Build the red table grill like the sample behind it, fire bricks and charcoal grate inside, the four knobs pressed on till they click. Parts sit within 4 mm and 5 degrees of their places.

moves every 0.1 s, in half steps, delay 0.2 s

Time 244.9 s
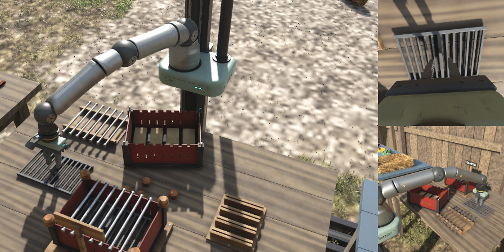C543 R383792495495599489408500539034e447713566

R500512500
hold
hold
R500498500500500500466
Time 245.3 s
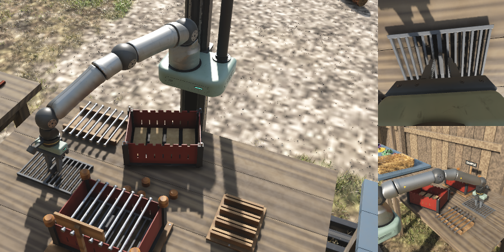C543 R383797495495599489408500539034e446716565

hold
hold
R500500500
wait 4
R500478500
R503454501
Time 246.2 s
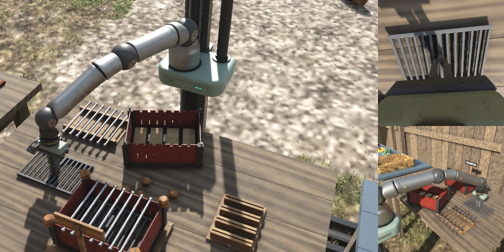C543 R383796495495599489408500539009e446716565

R511420503501498502500
R526398508501496502500
R545396515500496500500
R562406522500494500500e557386513
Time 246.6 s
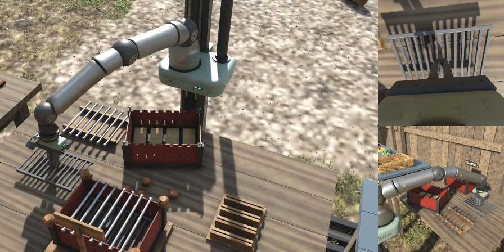C543 R384789495495599490408500538009e448709566

R575422524500492500500
R584432525500490500500
R590444529500490500500
R593452533500490500500
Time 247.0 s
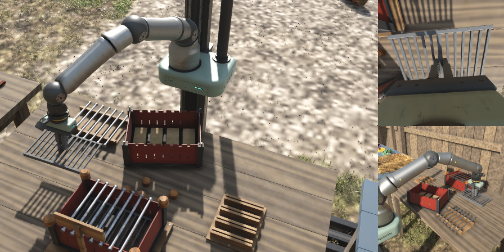C543 R397770499496599489406499534009e459685569

R597458531499488498500
R597462533499488498500
R599470533500490500500
R601474532502490499500
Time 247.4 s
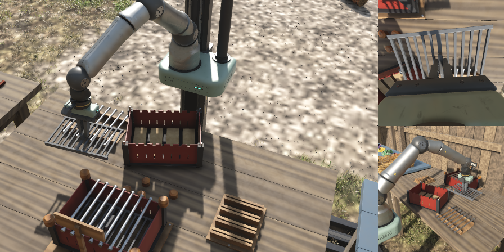C543 R417760506497599488403500526009e473666577

R601476532501488497500
R599478533499488498500
R600480534500488500500
R601482532500488500500
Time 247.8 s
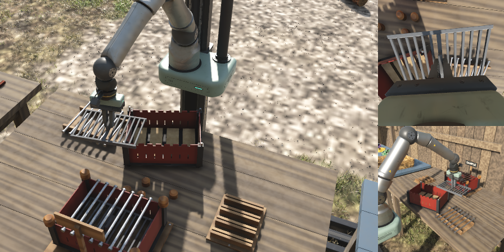C543 R438755513498599489402500518009e484654586

R601486532500490500500
R602488534500490500500
R599492533500488500500
R595498532499488498500
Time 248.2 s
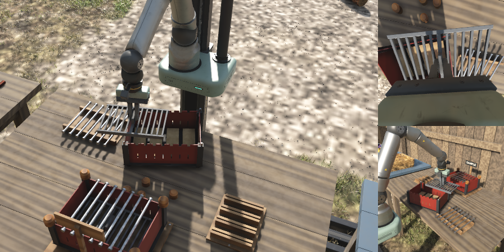C543 R461753520499599488400500510009e494646597

R576508526499490498500
R559516519
R533520510502496499500
R512520504
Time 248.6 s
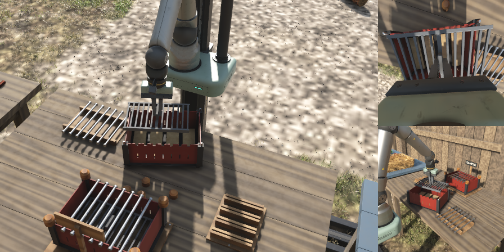C543 R481754527500599487400500501009e500642605

R501516502
R498512501
R501504502
R501498502
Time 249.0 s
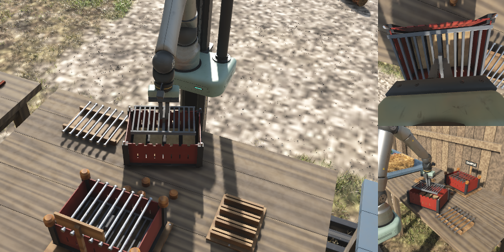C543 R485759528500599488400500500009e501643603

hold
R500494500
R500496500
R501508502
R499524503
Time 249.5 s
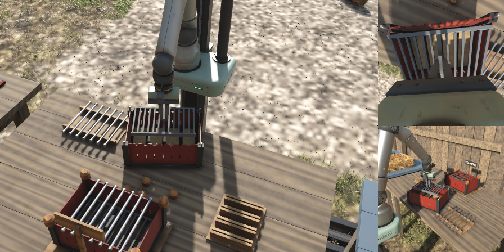C543 R485760528500599488400500500009e501643602

R499542503
R498558501
R500566500e500526449
R501566502
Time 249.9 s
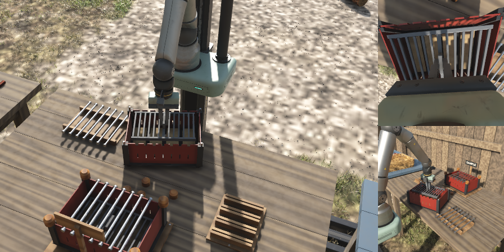C543 R485769528500599488400500500009e500645598

R501554502
R499542503
R500526500
R501514502
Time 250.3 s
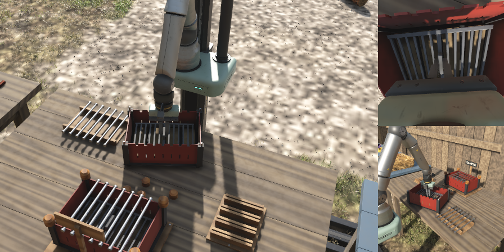C543 R485783528500599488400500500009e499651587

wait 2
R500498500
hold
R500502500500500500514
hold
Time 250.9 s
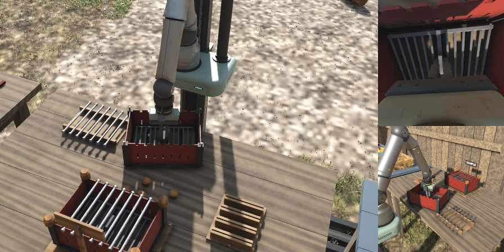C543 R485786528500599488400500500009e499653584

hold
hold
hold
hold
R500480500
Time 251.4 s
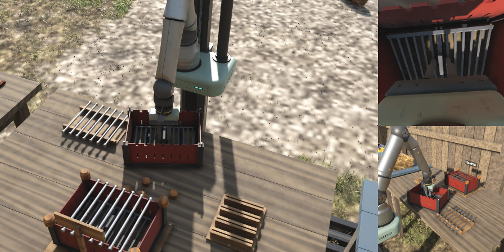C543 R485787528500599488400500500023e498653584

R498456501
R495442504499502498500
R485440507501504496497
R457446516501508489500
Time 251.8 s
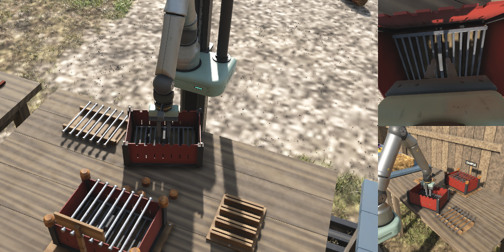C543 R484780529500599488400500500023e499651587

R429454528499514484500
R411468536500516481500
R408478539501518479500
R408486539501518478500
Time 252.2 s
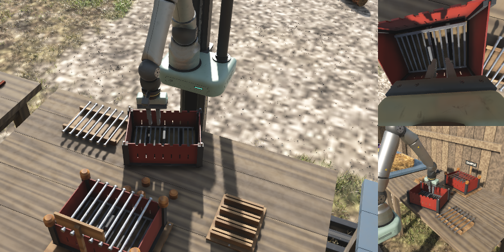C543 R473769533508599487401509508020e494646597

R406492540501518479500
R405504538503518478500
R405518538503518478500
R415538535504516480500e433538476
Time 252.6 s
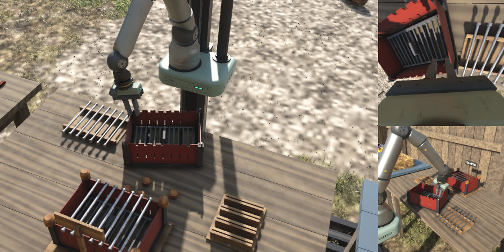C543 R453767542523596486406525521020e481646601

R428556530503514484500
R450568521503510489500
R468568513502506493500
R487554504
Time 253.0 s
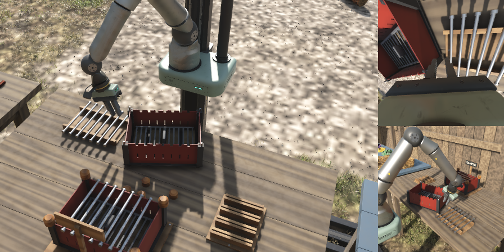C543 R435776549535593485413538533020e466655596

R496538501
R499518503
R500506500
hold
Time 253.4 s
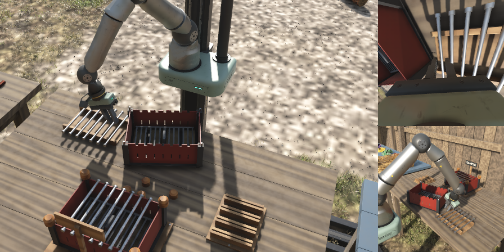C543 R432787550537592485415539534020e457662592

hold
R506512498
R509526495
R513534494
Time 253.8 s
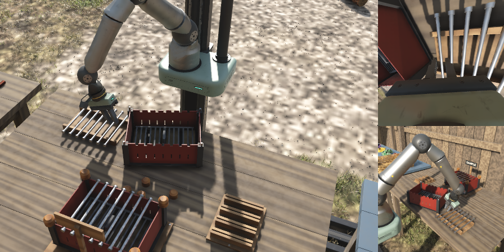C543 R432787550536592485415539534020e457663592

R513532494
R511526496
R508518497
hold
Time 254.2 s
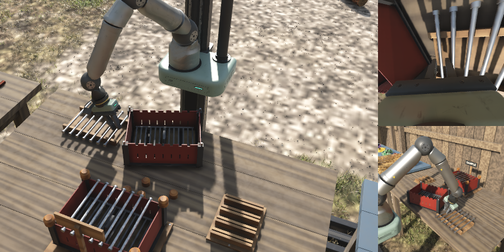C543 R435794549536592485415539534020e455666589

R500502500
R500500500500500500479
hold
hold
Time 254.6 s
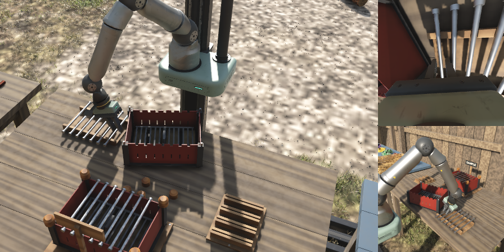C543 R436796548536592485415539534020e455667588

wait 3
R500476500
R500450500
R504424499501500502500
R508406497
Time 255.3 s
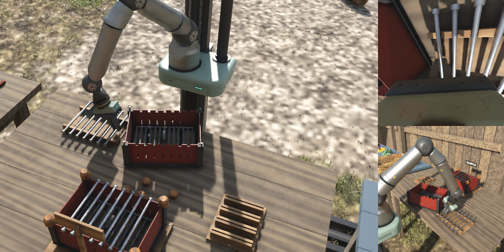C543 R436794548536592485414539534008e455666589

R516396497501498502500
R525396494501496504500
R544408487500494506500
R563426481501490510500
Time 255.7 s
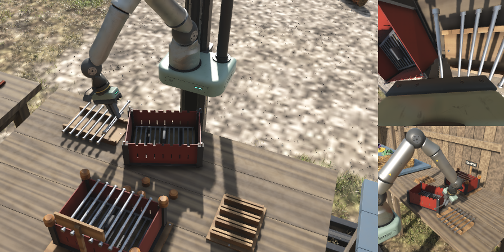C543 R438775548535593486414538534008e465655596

R583456477502488512500
R596484472501486515500
R601502473501486516500
R601506473503486516500
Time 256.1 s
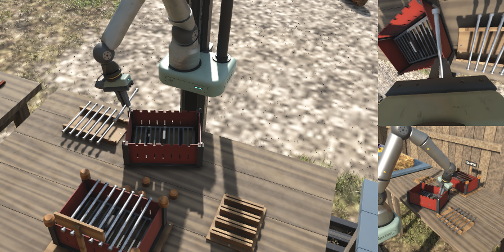C543 R451759544529595489409531528008e480645604

R603510472503484516500
R600510471502484514500
R601510473502484514500
R601510473503486516500
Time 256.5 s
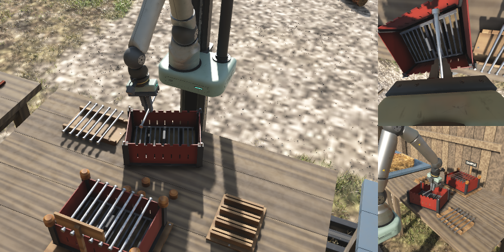C543 R473760538518598493403519518008e491643605

R598512472505486515500
R592510474504486513500e550510473
R575510479503488509500
R558510485503492508500
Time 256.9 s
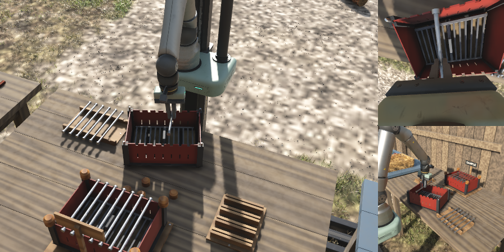C543 R495763532507600497400507507008e500644601

R535512491502494506500
R517516494
R506516498
R498516501
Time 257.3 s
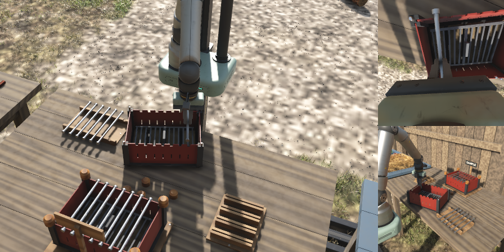C543 R508765529500600500400500500008e508646596

R498510501
hold
hold
R500508500
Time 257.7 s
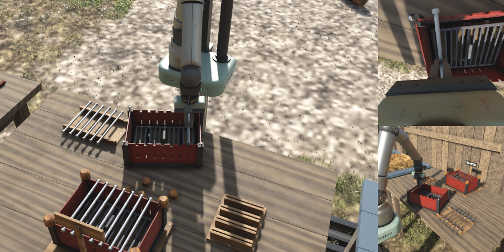C543 R509768528500600500400500500008e508647594

R500516500
R500518500
R499516503
R499514503
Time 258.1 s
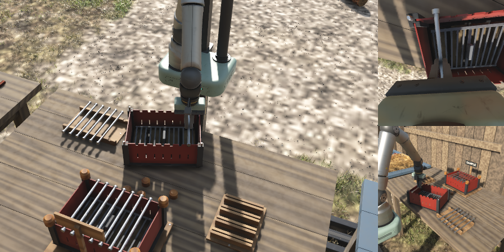C543 R509771528500600500400500500008e508648593

R500510500
R502506499
hold
hold
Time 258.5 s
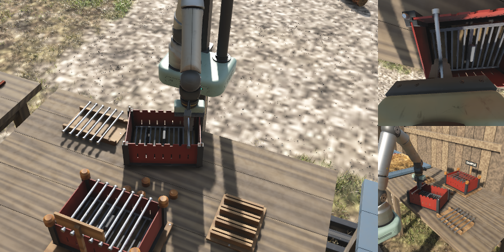C543 R509773529500600500400500500008e508649591

hold
R500502500500500500512
hold
hold
hold
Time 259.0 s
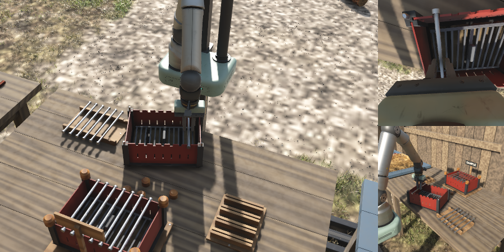C543 R509774529500600500400500500020e508649591

hold
hold
R500478500
R496458501
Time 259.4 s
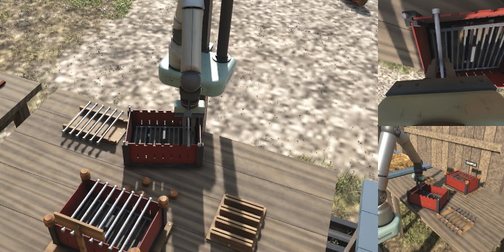C543 R509774529500600500400500500020e508649591

R485450505500502500500
R467454509499504498500
R438466516499508498500
R411478525499512498503
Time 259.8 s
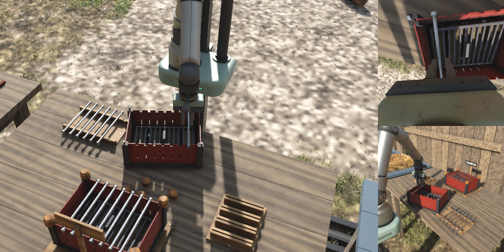C543 R506765529500600499400500501020e507646596

R400490529499514496500
R398496529499514496500
R398500529501514496500
R398504529501514497500
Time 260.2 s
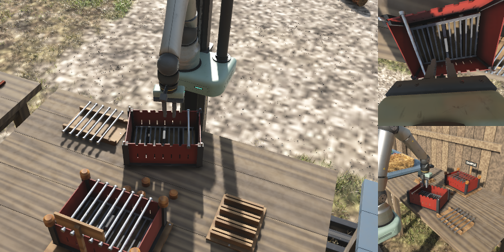C543 R487761535503600498401503510023e501643602

R398508529499514498500
R398510529499514496500
R398514529499514496500
R400520529501512497500
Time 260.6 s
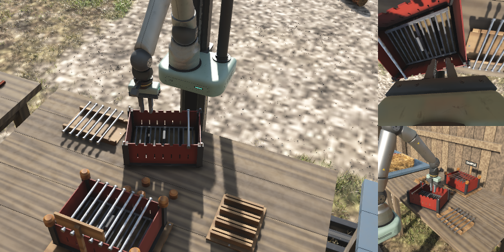C543 R465762541505600498402505520023e493643603

R404528528501512497500
R406538527499514498500
R411550525499512498500
R423560521499510498500
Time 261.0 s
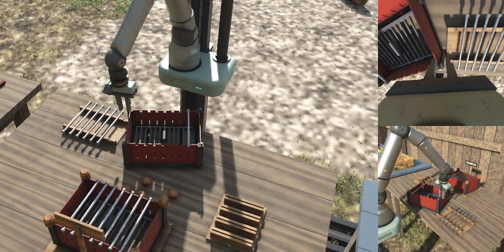C543 R443767547508600497405508530023e483646600

R444568514499508498500
R468568511
R483554506500502500500
R492536503e487520481
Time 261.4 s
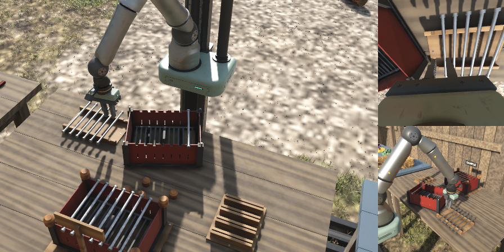C543 R428781552510599496407510536023e470654593

R500516500
R502504499
hold
hold
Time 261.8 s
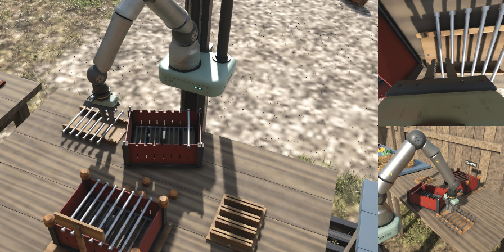C543 R427788552510599496408510537023e466659589

R502514499
R502528499
R502534499
R504532499
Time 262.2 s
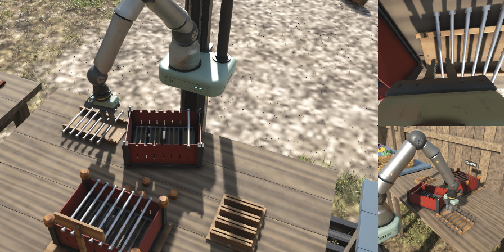C543 R427790552509599496408510537023e466659589

R504526499
R504518499
R502508499
R500502500
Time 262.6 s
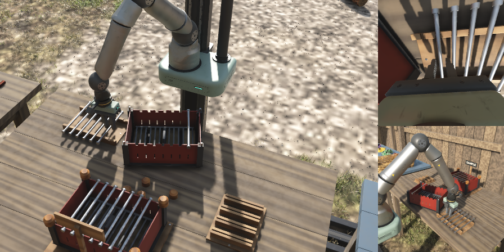C543 R428796552510599496408510537023e463663586

hold
R499500498500500500477
R500500500
hold
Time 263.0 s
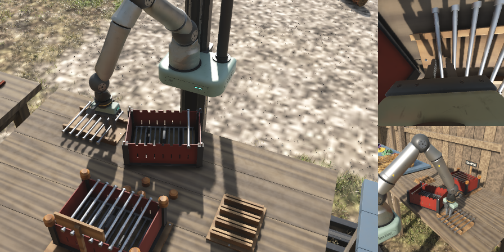C543 R428797552509599496408510537018e463664586

hold
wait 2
R500478500
R500454500
R506428498
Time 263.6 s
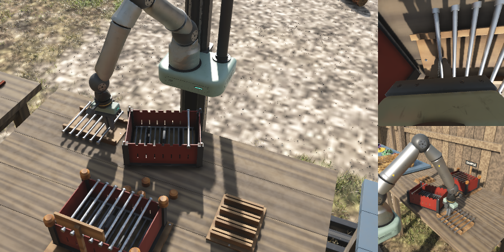C543 R428796552510599496408510537008e463664586

R513412496501498502500
R525404492501496502500
R538408487501494502500
R557420481501492502500
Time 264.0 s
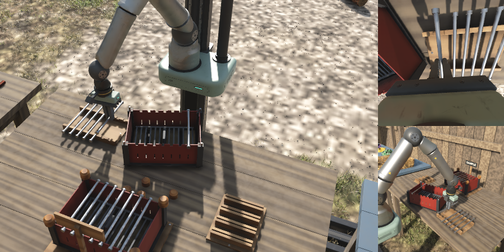C543 R430779551508600496407509536008e470655592

R573434478501488502500
R584454474501486502500
R591470470501486502500
R597486468501486504500
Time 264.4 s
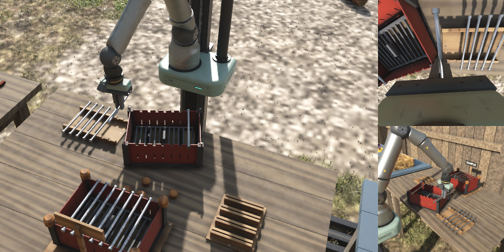C543 R443763547507600497405507529008e482646600

R599496467501486504500
R599504469501486504500
R597506470499486503500
R597508468499484503500
